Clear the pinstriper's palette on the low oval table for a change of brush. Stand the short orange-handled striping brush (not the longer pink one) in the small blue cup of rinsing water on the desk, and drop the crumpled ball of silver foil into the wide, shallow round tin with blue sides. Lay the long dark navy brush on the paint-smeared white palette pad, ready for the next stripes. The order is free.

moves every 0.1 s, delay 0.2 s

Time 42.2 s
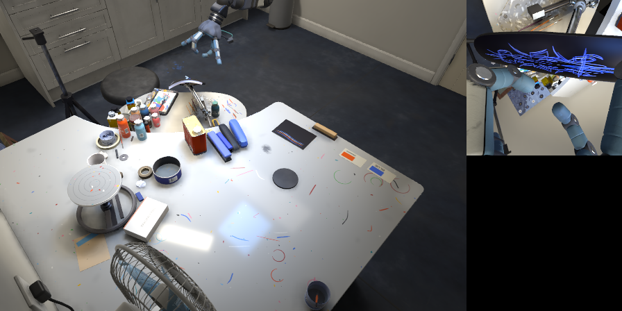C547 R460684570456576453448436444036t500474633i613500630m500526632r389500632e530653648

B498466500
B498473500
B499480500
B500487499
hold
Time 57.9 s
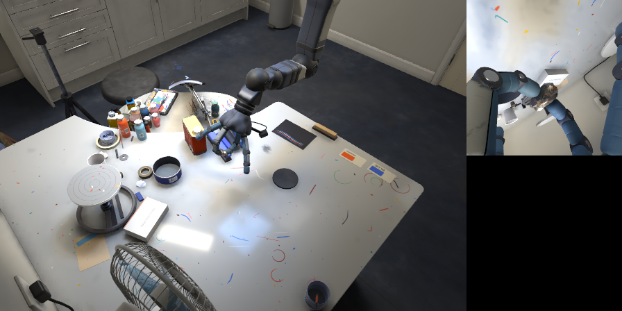C547 R490684420456576452449436443018t500482632i603500638m500516632r397500638e562653497

hold
Rm500497499
hold
hold
R492501502501502500500
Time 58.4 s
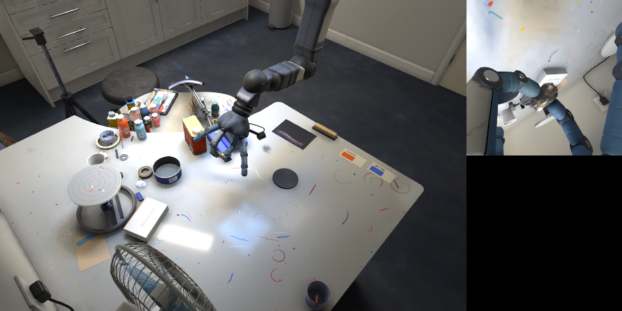C547 R489684419456576453449436443018t500482632i603500638m500516633r397500638e561653496

R482501505501503499500
R472502508501505499500
R463504512502508498500
R454504512503509497500
R445504515504510497500
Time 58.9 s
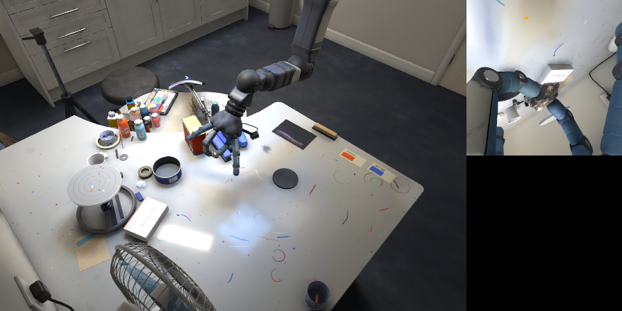C547 R482684421455577456445437445018t500482632i603500638m500516633r397500638e557652494

R443505516503511496500
R446508515503511495500
R455516512504508494500i499500501m500496498r501500501
R467525507504506494500t500503498i497500502m500495497r503500502
R481530503504503494500i496500502r505500503
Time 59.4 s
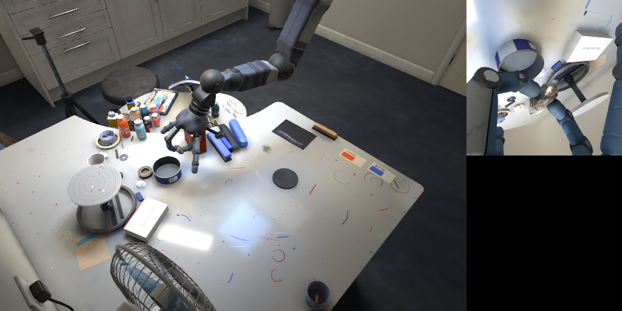C547 R453688429454583469431444454018t500482632i603500638m500516633r397500638e538646485

R492530499504501494500i496500502m500494497
R497525498503500495500i496500502r504500502
R498517498502500497500i496500502m500495497r504500502
R499509499501500498500
Rm500496498
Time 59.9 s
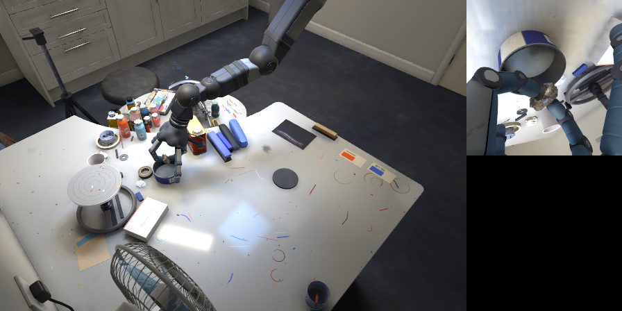C547 R443704430463590478423457454018t500482632i597500641m500516633r402500641e523635478

Rt500502499i502500499m500497498r498500499
Ri504500498r496500498
Rm500498499r497500498
Rt500501500i499500500m500499500r501500500
Rt500499500i497500501m500499500r503500501
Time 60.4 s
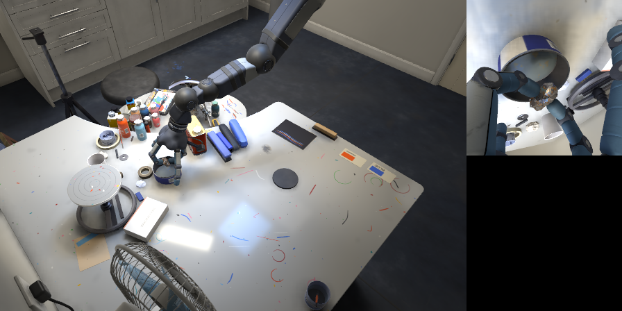C547 R443705430464591478422458454018t500482632i597500641m500516633r403500641e522635477

Rm500500499
Rt500499499i499500501m500501499r501500501
Rt500499499
Rt500497500m500504500
Rt500495500i506500497m500507500r494500497
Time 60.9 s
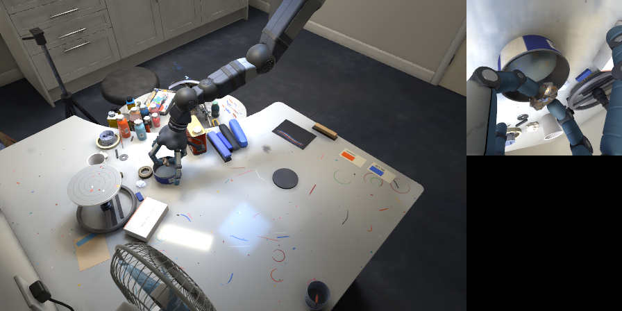C547 R443705430464591478422458454020t500481632i596500642m500517633r404500642e522635477

Rt500496501i512500493m500506500r488500493
Rt500499501i513500491r487500491
Ri511500492r490500492
Ri508500494r493500494
Ri505500496r494500495
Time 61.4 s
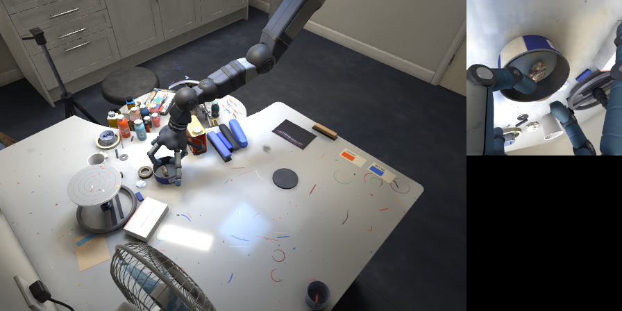C547 R443705430464591478422458454032t500476632i606500636m500523633r394500636e522635477

Ri502500498
hold
R500499500t500499500i502500498
R501493500500500501500i503500497
R501486500499500502500t500498500m500501500
R502478501498500504500t500497500m500503500
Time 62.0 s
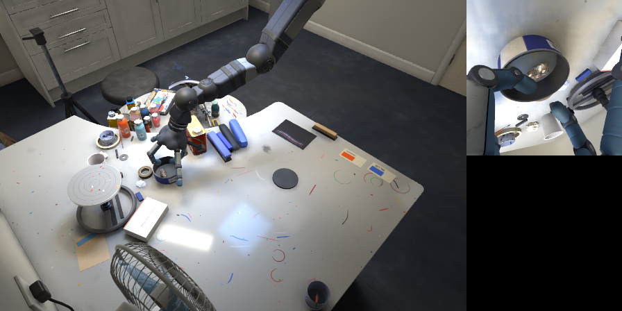C547 R443705430464591478422458454031t500476633i612500632m500524633r386500629e522635478

R503471503498501505500t500499500m500502500
R506465503497501506500t500496500m500504500
R507462504496500506500t500499500m500501500
R508468505495500508500t500496500m500504500
R506475504495500509500t500499500m500501500
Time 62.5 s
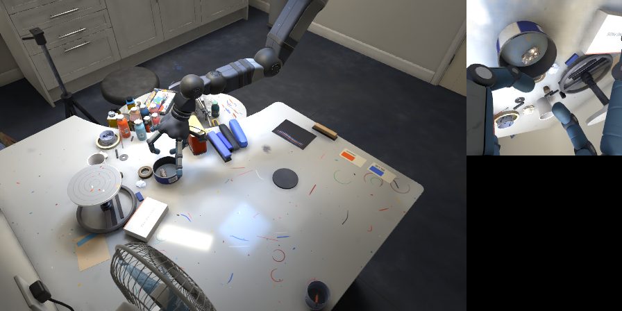C547 R445689431456586474426449456039t500472633i612500631m500527633r386500629e531642482

R505482502496500507500t500496500m500504500
R502488502497500505500t500494504m500507504
R502494501t500491508m500510508
Rt500494507
hold
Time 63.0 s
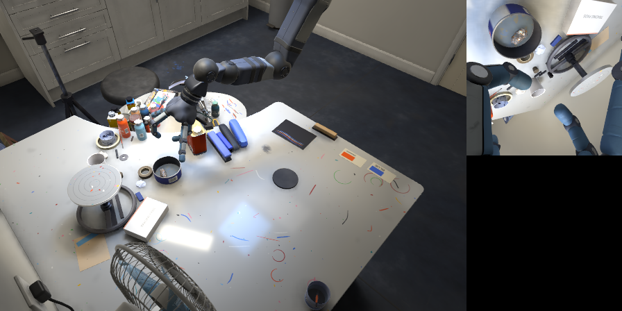C547 R448678433446578468433437460051t500467635i612500631m500533635r386500629e537646486

hold
Rt500498501
Rt500500499
Rt500500499
Rt500499500
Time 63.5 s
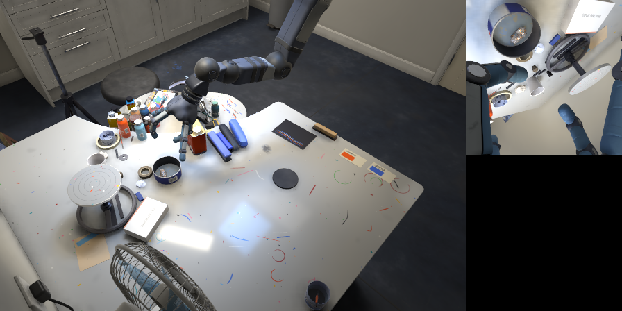C547 R448677433446578468433437460062t500462641i612500631m500539641r386500629e537646486

hold
hold
hold
hold
hold
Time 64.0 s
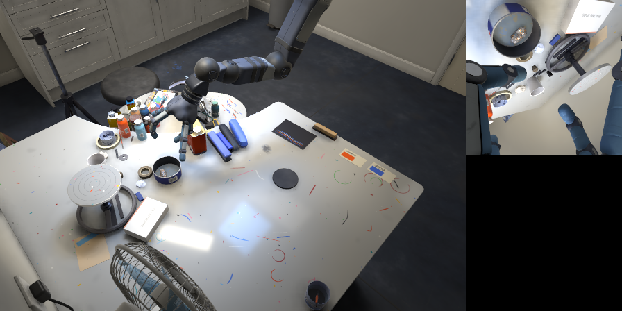C547 R448677433446578468433437460063t500461641i612500631m500539641r386500629e537646486

hold
hold
hold
hold
hold
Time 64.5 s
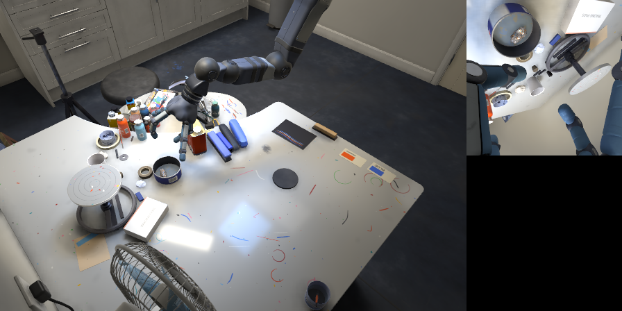C547 R448677433446578468433437460063t500461641i612500631m500539641r386500629e537646486

done
